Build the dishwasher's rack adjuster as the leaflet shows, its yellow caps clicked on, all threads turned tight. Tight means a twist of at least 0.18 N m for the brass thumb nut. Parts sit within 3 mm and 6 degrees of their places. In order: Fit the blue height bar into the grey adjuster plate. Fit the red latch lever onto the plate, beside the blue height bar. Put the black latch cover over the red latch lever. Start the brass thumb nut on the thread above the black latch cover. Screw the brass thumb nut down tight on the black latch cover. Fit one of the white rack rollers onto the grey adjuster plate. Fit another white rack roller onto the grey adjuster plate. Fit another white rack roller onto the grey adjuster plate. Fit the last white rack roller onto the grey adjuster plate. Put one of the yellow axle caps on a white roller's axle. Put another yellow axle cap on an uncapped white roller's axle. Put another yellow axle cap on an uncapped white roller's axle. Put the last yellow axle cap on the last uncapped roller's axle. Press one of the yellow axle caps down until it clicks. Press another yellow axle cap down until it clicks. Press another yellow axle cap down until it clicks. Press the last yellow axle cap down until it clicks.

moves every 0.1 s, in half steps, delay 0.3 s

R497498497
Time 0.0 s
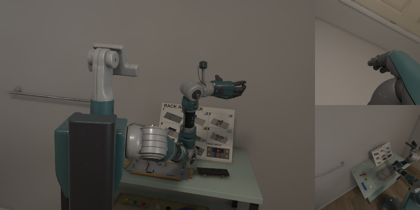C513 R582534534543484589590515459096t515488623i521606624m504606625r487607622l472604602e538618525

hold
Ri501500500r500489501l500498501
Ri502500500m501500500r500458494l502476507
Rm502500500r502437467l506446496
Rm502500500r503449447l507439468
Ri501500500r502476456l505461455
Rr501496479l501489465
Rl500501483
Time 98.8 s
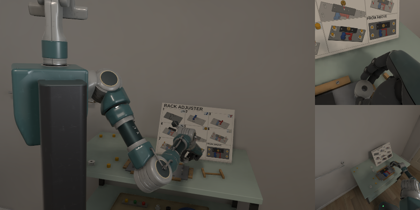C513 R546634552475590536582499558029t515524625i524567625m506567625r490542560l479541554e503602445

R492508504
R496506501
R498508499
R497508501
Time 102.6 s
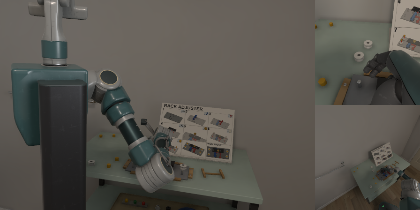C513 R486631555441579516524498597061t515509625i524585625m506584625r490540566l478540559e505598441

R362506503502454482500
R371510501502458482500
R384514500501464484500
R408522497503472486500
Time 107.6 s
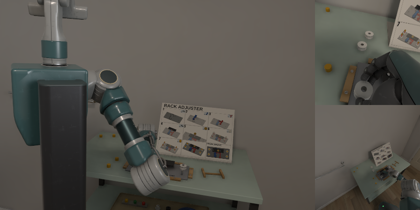C513 R484633547459590518540500592029t515522624i523566625m506565625r490542559l479541554e500598434

R498502499501500498500
R498500499l500499501
hold
hold
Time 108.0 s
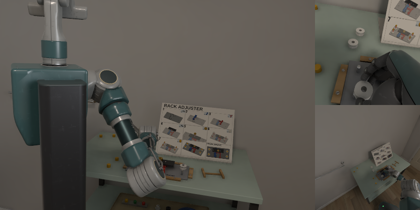C513 R486634548460590519543500590029t515522624i523566625m506565625r490542560l479541554e499598434

R487510506501498498500
R477524511502498494500e494510511
R479524508e503504509
R489512503e513494504
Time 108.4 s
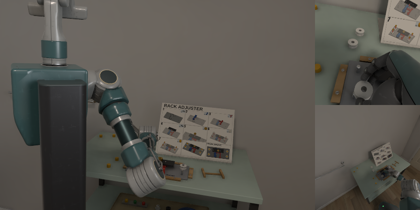C513 R485635548461590519542499591029t515522624i523566625m506565625r490542560l478540555e498599434

R497508501e514494503
R500510500
R498510499
R496506499t499505499
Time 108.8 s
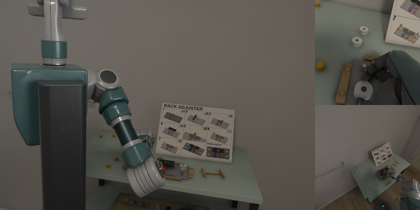C513 R483638549463591519542498591029t515522624i523566625m506565625r490542560l478540555e499599435

hold
R498502499
hold
hold
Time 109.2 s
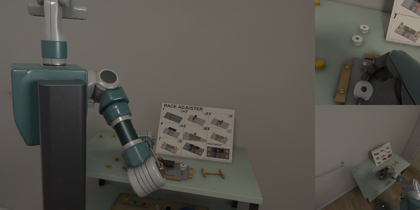C513 R483640549463591519542498591029t515522624i523566625m506565625r490542560l478540555e499599435

R497518501t500504500i500498500
R497534501t500502500i500499500m500499500
R498530499t500499500i500501500m500501500
hold
